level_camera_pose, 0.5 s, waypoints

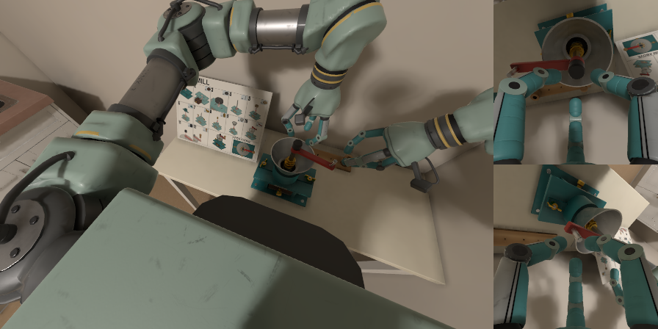R 274 360 243, -49 84 23, -76 -54 37, 26, tips 0 -21 146, 18 10 146, -18 10 146. L 153 338 312, -1 100 0, -99 -1 10, 42, tips 0 29 146, 25 -14 146, -25 -15 146. Base. Camera 639, 0 85 53, 100 0 0
R569590311451584523424446537026t500500500i500500500m500500500 L538584328499600500401499510042t500500500i500500500m500500500 B500500500

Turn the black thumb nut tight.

R563598313452585523423447536026 L538595328500600500400500509042
